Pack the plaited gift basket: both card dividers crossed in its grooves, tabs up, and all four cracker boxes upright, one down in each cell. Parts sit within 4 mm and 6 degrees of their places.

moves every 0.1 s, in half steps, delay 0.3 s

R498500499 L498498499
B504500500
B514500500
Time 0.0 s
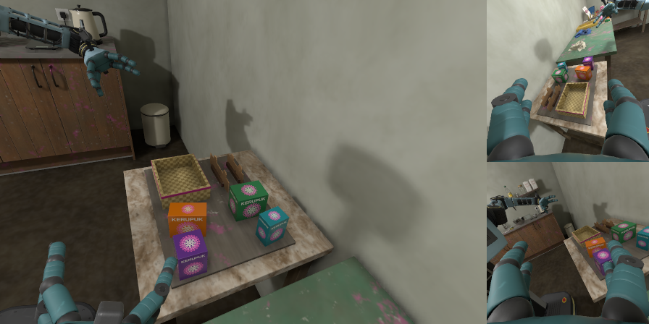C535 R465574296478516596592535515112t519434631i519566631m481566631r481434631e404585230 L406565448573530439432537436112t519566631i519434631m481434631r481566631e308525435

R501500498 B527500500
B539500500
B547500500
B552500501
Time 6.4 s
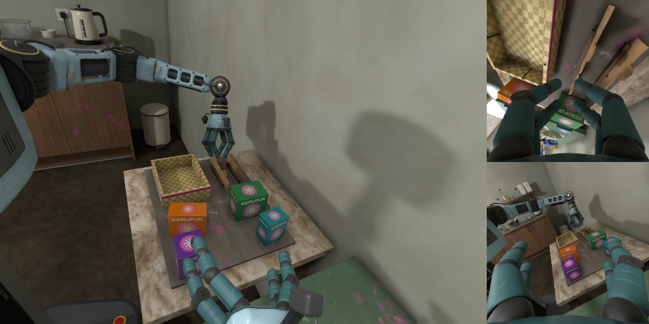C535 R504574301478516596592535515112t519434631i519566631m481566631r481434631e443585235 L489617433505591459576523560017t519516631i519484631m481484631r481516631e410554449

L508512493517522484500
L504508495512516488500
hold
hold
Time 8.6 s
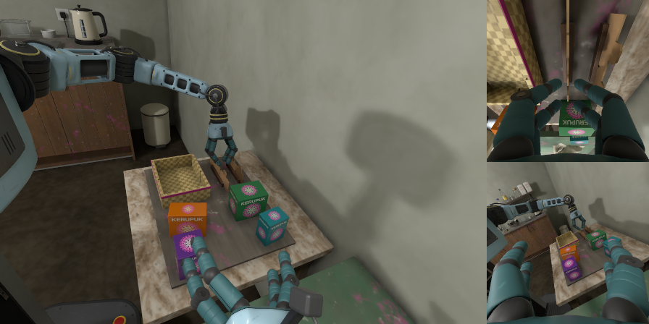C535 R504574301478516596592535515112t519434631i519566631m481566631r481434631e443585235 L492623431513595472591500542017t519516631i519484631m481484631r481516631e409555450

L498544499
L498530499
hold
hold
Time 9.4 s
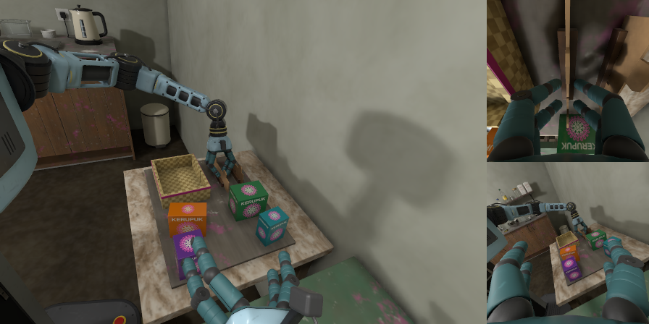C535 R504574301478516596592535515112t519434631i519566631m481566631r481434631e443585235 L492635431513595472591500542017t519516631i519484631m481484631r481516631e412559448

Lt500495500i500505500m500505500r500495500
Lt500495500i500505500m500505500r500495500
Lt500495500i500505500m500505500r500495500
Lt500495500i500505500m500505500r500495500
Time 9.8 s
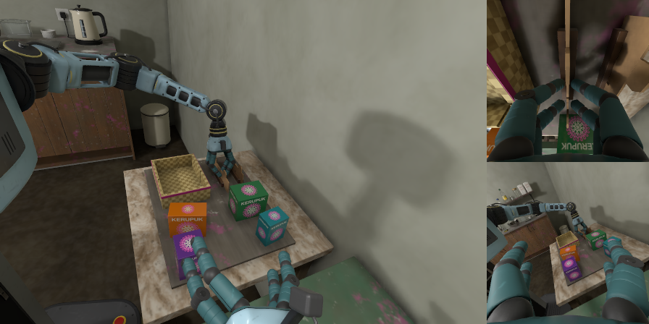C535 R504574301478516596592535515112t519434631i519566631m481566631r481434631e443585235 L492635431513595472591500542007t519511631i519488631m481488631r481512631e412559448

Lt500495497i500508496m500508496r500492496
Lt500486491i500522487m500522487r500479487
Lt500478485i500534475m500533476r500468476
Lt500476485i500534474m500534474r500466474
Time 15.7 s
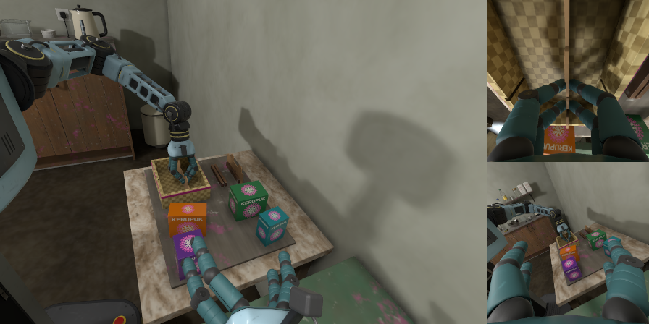C535 R504574301478516596592535515112t519434631i519566631m481566631r481434631e444585235 L462634417511596473591501542000t519508630i519492631m481492631r481508631e389551454

hold
L498496499
L498482499
L500462500
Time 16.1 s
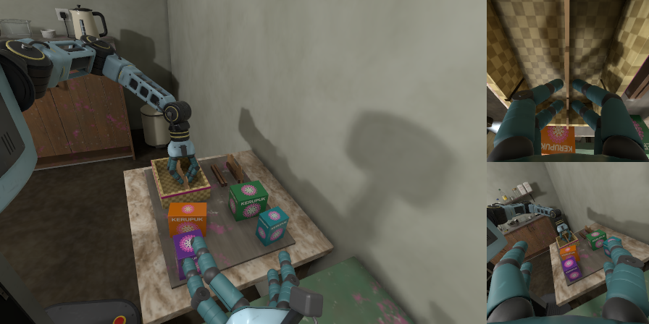C535 R504574301478516596592535515112t519434631i519566631m481566631r481434631e444585235 L462634417511596473591501542013t519515631i519485631m481486631r481514631e389551454

L509434504
L525416512t500501500i500499500m500499500r500501500
L560430528502500501500
L594456545t500501500e570510493
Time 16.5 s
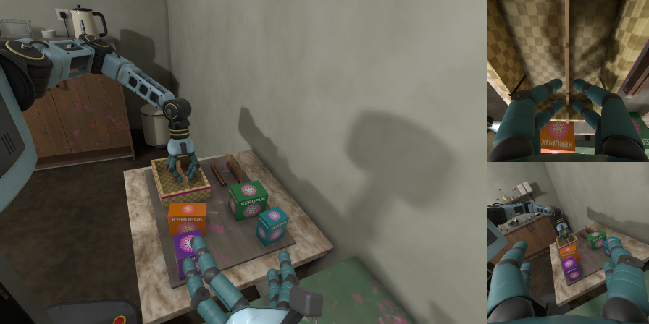C535 R504574301478516596592535515112t519434631i519566631m481566631r481434631e444585235 L462631417511596473591501542015t519515631i519484631m481484631r481515631e388551455

L618482558504500502500
L631494564504500500500
L635500566
L631502564505500498500
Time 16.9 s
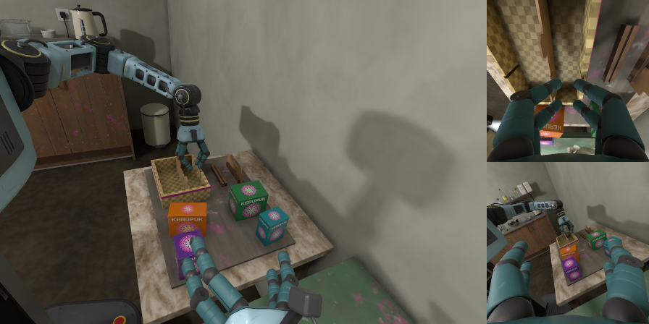C535 R504574301478516596592535515112t519434631i519566631m481566631r481434631e444585235 L472621422511596473591502542017t519516631i519484631m481484631r481516631e391550454

L620502559
L604502552505498498500
L579502538
L554502526
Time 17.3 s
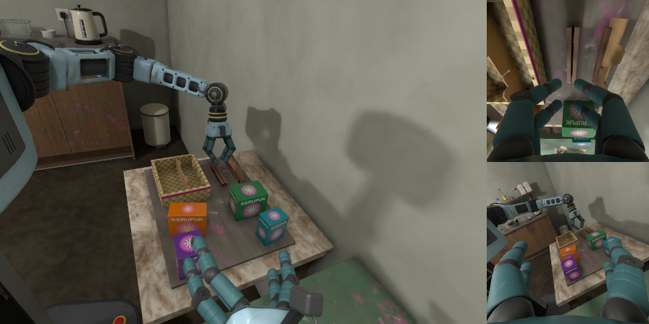C535 R504574301478516596592535515112t519434631i519566631m481566631r481434631e443585235 L492621432510596474591502541017t519516631i519483631m481484631r481516631e409554450

L531500515
hold
L505500503
hold
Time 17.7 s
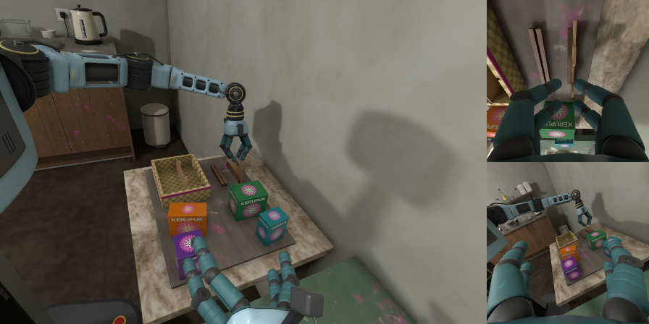C535 R505574301478516596592535515112t519434631i519566631m481566631r481434631e443585234 L505621438510596475591501542017t519516631i519483631m481484631r481516631e423556442

hold
hold
L498498499
hold
L498500499
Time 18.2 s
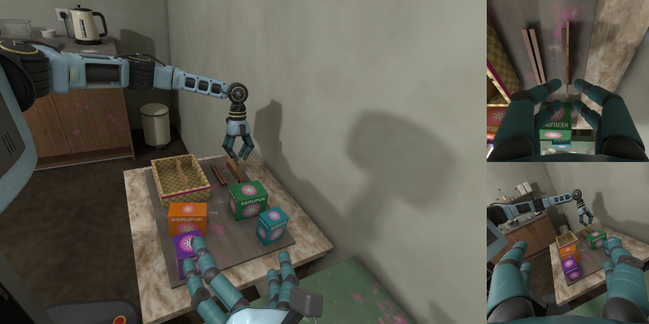C535 R504574301478516596592535515112t519434631i519566631m481566631r481434631e443585234 L506622439511597476591500542017t519516631i519483631m481484631r481516631e425556440

L497514501
L497534501
L497556501
L496568498
L498560499
L496546498
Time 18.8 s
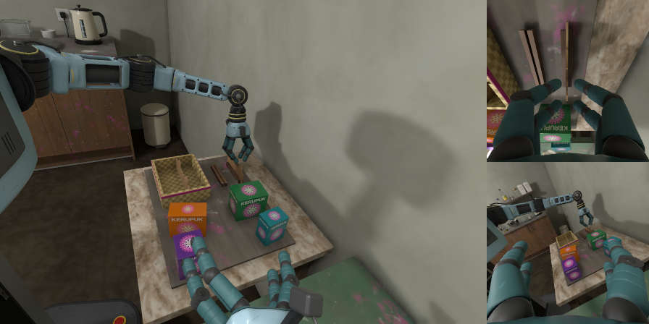C535 R504574301478516596592535515112t519434631i519566631m481566631r481434631e443585234 L507625439511597476591500542017t519516631i519483631m481484631r481516631e426557440

hold
L496512498
hold
L498500499t500495500i500504500m500505500r500496500
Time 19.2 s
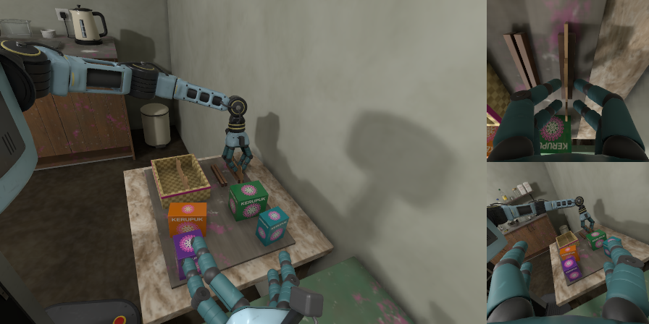C535 R504574301478516596592535515112t519434631i519566631m481566631r481434631e443585234 L507634439510597476591501542017t519516631i519483631m481484631r481516631e427561438

hold
Lt500495500i500504500m500505500r500496500
Lt500495500i500504500m500505500r500496500
Lt500495500i500504500m500505500r500496500
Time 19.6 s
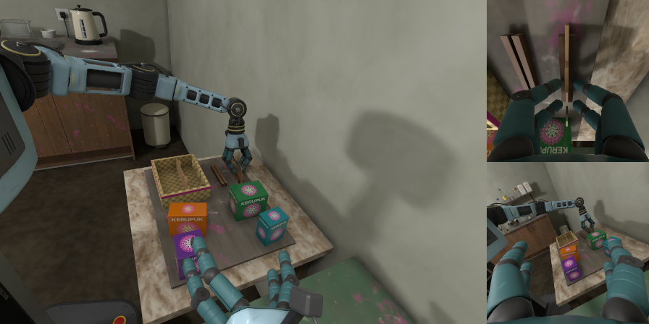C535 R504574301478516596592535515112t519434631i519566631m481566631r481434631e443585234 L506635439511597476591500542013t519514631i519485631m481485631r481515631e427562437

Lt500495500i500504500m500505500r500496500
Lt500495500i500504500m500505500r500496500
Lt500500499i500505500m500500499r500496500
Lt500500499i500499500m500500499r500496500
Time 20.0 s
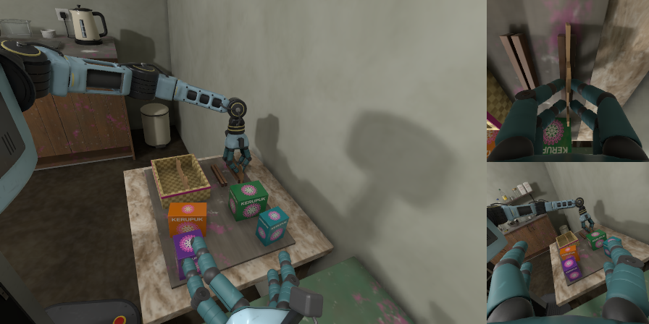C535 R504574301478516596592535515112t519434631i519566631m481566631r481434631e443585234 L506635439511597476591500542003t519508631i519490631m481491631r481510631e428562437

Lt500493497i500508497m500510496r500493497
Lt500483492i500522487m500525487r500480488
Lt500476486i500534476m500536476r500469477
Lt500475485i500535474m500537473r500467475
Lm500536473
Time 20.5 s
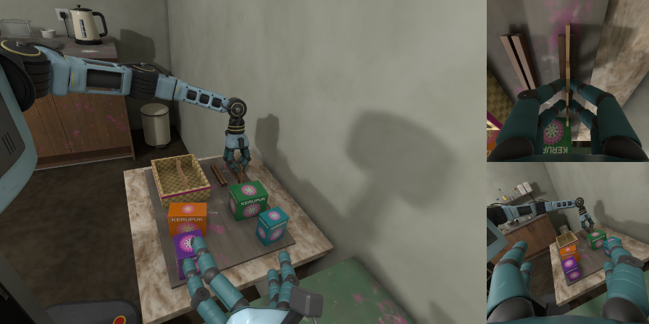C535 R504574301478516596592535515112t519434631i519566631m481566631r481434631e443585234 L506635439511597476591500542000t519507631i519491631m481491631r481507631e428562437

Lt500476485
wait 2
L496482498
L496462498501498498500
L491430496501492498500
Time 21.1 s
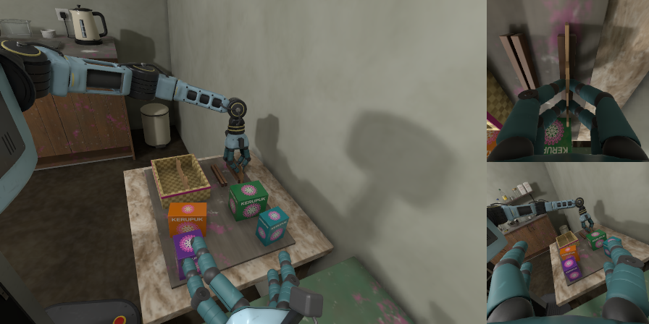C535 R504574301478516596592535515112t519434631i519566631m481566631r481434631e443585234 L506635439511597476591500542000t519505630i519493630m481493631r481506630e428562437

L482408491500484500500
L467406485500472500500
L456418481499462502500
L449444476499454502500
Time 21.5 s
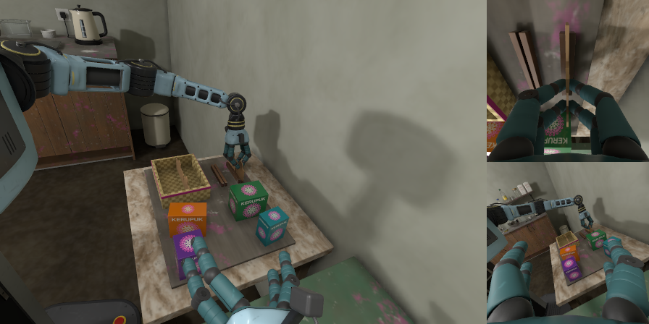C535 R505574301478516596592536515112t519434631i519566631m481566631r481434631e443585234 L506629439512597477590499544000t519505630i519493630m481493631r481506630e426560439

L445466476497450501500
L446482474497448501500
L446490474497448501500
L447494472497448501500
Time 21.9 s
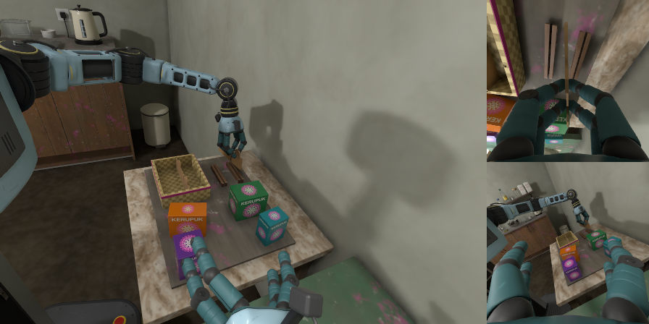C535 R504574301478516596592535515112t519434631i519566631m481566631r481434631e443585235 L500617436516597481579499561000t519505630i519493630m481493631r481506630e416554446

L447496472497448501500
L446496474500448500500
L446496474499450502500
L446496474499450502500
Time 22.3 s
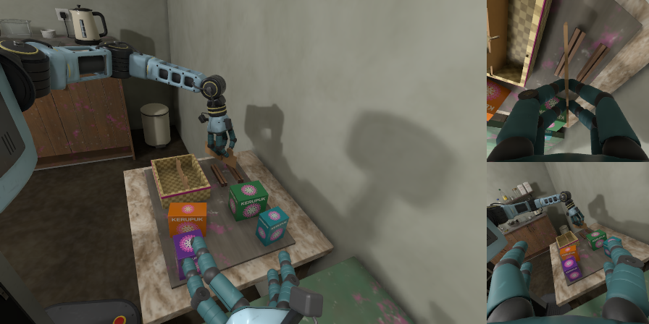C535 R504574301478516596592535515112t519434631i519566631m481566631r481434631e443585235 L492615432521597485559499581000t519505630i519493630m481493631r481506630e406552451

L447496472497450501500
L447496472498448499500
L447496472498448499500
L446496474500448500500
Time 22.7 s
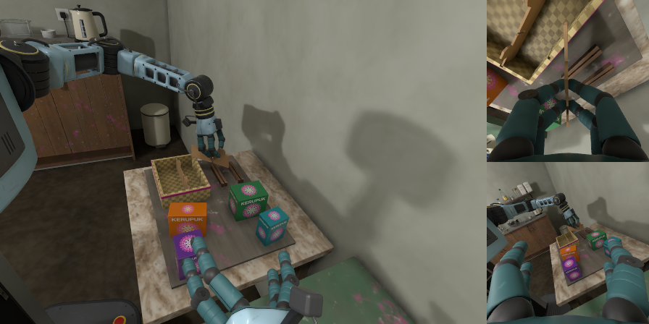C535 R504574301478516596592535515112t519434631i519566631m481566631r481434631e444585235 L484615429524597492535499594000t519505630i519493630m481493631r481506630e398551453

L448496475499448502500
L448494475499448502500
L448496473499448502500
L448498473500450500500
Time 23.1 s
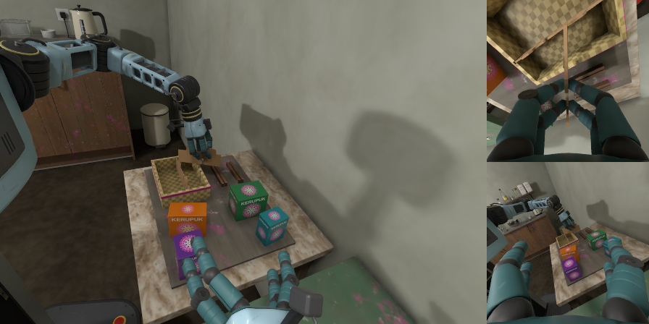C535 R504574301478516596592535515112t519434631i519566631m481566631r481434631e444585235 L476614425526596499507499600000t519505630i519493630m481493631r481506630e392549454

L448502473500450500500
L453512478498454499500
L460520481497462501500
L471524486499474502500
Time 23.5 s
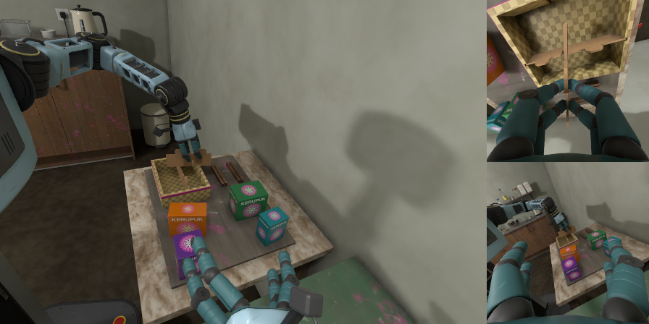C535 R504574301478516596592535515112t519434631i519566631m481566631r481434631e444585235 L468614421526596506479499598000t519505630i519493630m481493631r481506630e389548455

L482524491499484502500
L489520495
L496512498t500477486i500535474r500467475
L498506499
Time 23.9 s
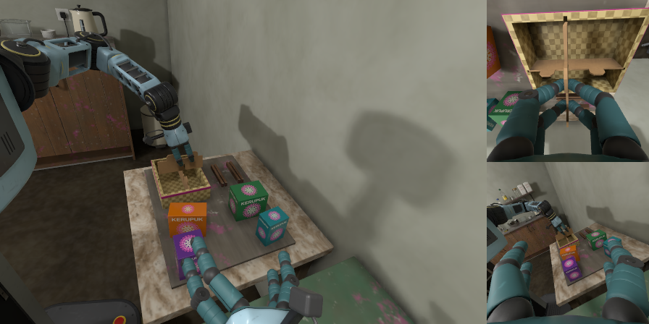C535 R504574301478516596592535515112t519434631i519566631m481566631r481434631e444585235 L463617419524597511460500592000t519505630i519493630m481493631r481506630e387548455

hold
hold
hold
L498504499
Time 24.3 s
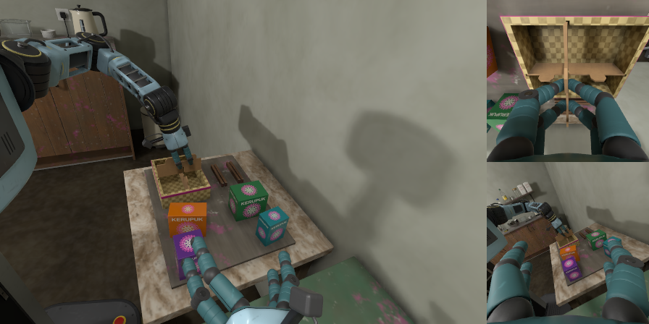C535 R504574301478516596592535515112t519434631i519566631m481566631r481434631e444585235 L462619418523597511458500591000t519505630i519493630m481493631r481506630e388549455

L498508499501502498500
L497514501
L497516501
L497516501
L498514499
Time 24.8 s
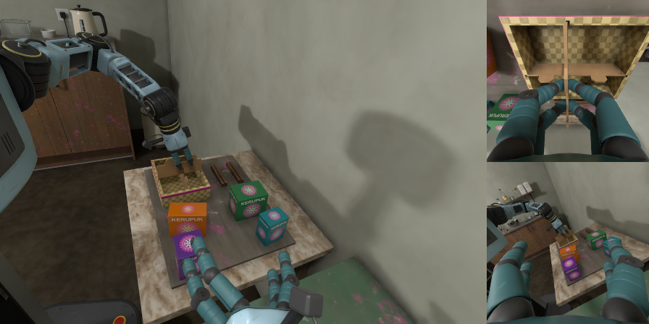C535 R504574301478516596592535515112t519434631i519566631m481566631r481434631e444585235 L462620418524597511458500591000t519505630i519493630m481493631r481506630e388549455

hold
L498504499
hold
hold
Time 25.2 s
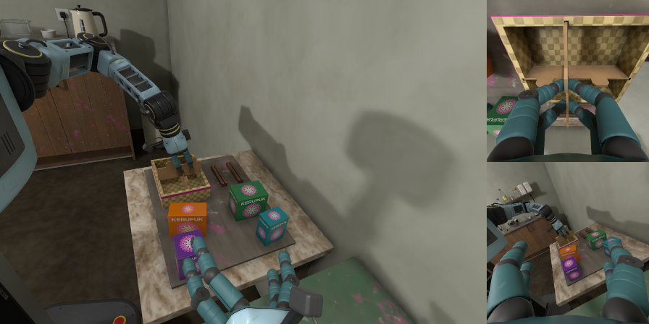C535 R504574301478516596592535515112t519434631i519566631m481566631r481434631e444585235 L462623418524596511459500591000t519505630i519493630m481493631r481506630e388550455

L498510499498502499500
L498522499
L498528499
L498528499
L498528499
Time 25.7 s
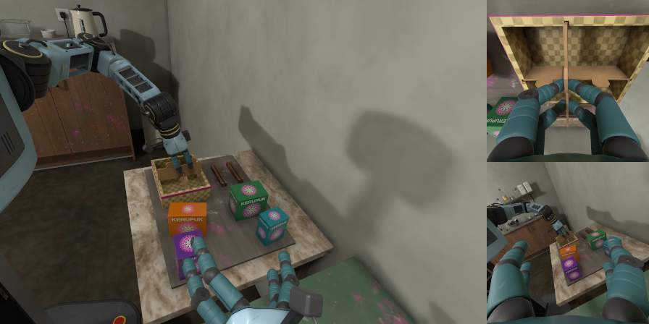C535 R504574301478516596592535515112t519434631i519566631m481566631r481434631e444585235 L462623418524596511459500591000t519505630i519493630m481493631r481506630e388550455

L498530499
L498532499
L497532501
L498526499
